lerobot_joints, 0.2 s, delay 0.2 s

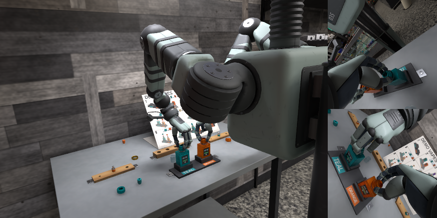R joints 126 8 40 133 35 35 0, 403 -50 105, 0 1 -100, 94 34 0, 17, tips 11 24 104, 21 53 105, 5 54 105, -8 36 47. L joints 121 -4 14 89 -22 -62 -129, 405 63 106, -1 0 -100, 94 35 -1, 17, tips 16 -25 105, 20 -55 105, 5 -54 105, -9 -36 47. Torso joints 806. Base. Camera -240 497 451, 85 -48 -24, -50 -86 -7
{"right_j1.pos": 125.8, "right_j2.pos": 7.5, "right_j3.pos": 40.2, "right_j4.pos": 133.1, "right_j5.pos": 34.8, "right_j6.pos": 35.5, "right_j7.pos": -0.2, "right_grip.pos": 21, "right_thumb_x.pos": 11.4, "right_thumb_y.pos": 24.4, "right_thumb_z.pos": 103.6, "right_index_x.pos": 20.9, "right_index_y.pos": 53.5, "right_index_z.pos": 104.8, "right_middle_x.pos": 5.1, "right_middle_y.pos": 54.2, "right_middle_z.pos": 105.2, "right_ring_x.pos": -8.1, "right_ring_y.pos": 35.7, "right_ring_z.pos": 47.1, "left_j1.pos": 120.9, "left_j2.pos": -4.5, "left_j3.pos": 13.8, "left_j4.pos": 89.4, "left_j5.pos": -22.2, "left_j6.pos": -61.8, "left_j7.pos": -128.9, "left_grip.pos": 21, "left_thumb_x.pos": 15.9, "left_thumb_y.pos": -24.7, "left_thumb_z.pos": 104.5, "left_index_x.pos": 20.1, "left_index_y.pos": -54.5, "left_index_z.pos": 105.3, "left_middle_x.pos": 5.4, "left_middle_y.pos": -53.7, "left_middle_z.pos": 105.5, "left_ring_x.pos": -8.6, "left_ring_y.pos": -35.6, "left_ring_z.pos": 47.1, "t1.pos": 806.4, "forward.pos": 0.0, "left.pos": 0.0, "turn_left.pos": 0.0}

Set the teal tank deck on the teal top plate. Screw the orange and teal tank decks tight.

{"right_j1.pos": 124.0, "right_j2.pos": -7.1, "right_j3.pos": 49.1, "right_j4.pos": 128.6, "right_j5.pos": 61.6, "right_j6.pos": 23.3, "right_j7.pos": 47.9, "right_grip.pos": 0, "right_thumb_x.pos": 17.3, "right_thumb_y.pos": 43.9, "right_thumb_z.pos": 96.3, "right_index_x.pos": 18.7, "right_index_y.pos": 43.0, "right_index_z.pos": 101.1, "right_middle_x.pos": 5.0, "right_middle_y.pos": 41.5, "right_middle_z.pos": 99.5, "right_ring_x.pos": -8.1, "right_ring_y.pos": 35.0, "right_ring_z.pos": 47.7, "left_j1.pos": 121.1, "left_j2.pos": -18.2, "left_j3.pos": 6.9, "left_j4.pos": 83.6, "left_j5.pos": -27.9, "left_j6.pos": -71.0, "left_j7.pos": -147.2, "left_grip.pos": 1, "left_thumb_x.pos": 11.4, "left_thumb_y.pos": -48.8, "left_thumb_z.pos": 95.5, "left_index_x.pos": 18.3, "left_index_y.pos": -42.3, "left_index_z.pos": 101.3, "left_middle_x.pos": 5.2, "left_middle_y.pos": -43.2, "left_middle_z.pos": 101.4, "left_ring_x.pos": -8.7, "left_ring_y.pos": -36.6, "left_ring_z.pos": 47.1, "t1.pos": 806.4, "forward.pos": 0.1, "left.pos": 0.0, "turn_left.pos": 0.0}
